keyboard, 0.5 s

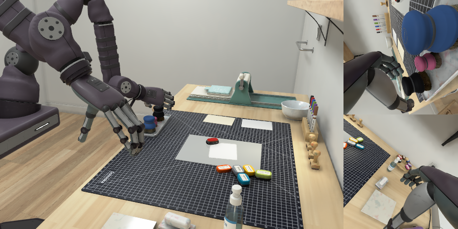R -132 293 618, 0 100 0, 96 0 -29, 114, tips 15 -24 137, 21 109 141, 4 109 141, -13 110 136, -28 111 118. L -51 455 1331, 17 55 82, -98 1 20, 69, tips 15 0 140, 21 -84 141, 4 -84 141, -12 -85 136, -27 -87 121. Camera 527, 0 35 94, 100 -1 0

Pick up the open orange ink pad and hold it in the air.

L> r42
